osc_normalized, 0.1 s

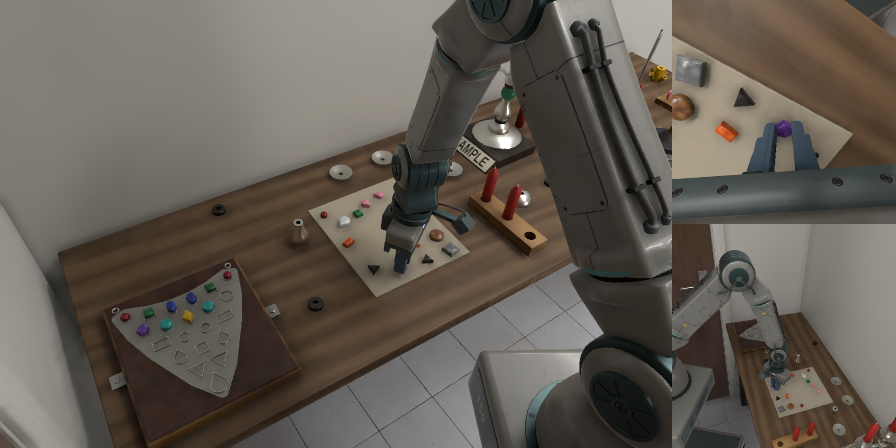R 226 -381 26, 1 0 -100, 45 89 0, 16. Base. Camera 381 229 746, -4 -70 -71, -100 3 2

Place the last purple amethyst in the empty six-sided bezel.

[0.048, 0.017, 0.056, 0.000, 0.000, 0.000, 1.00, 0.000, 0.000, 0.000]
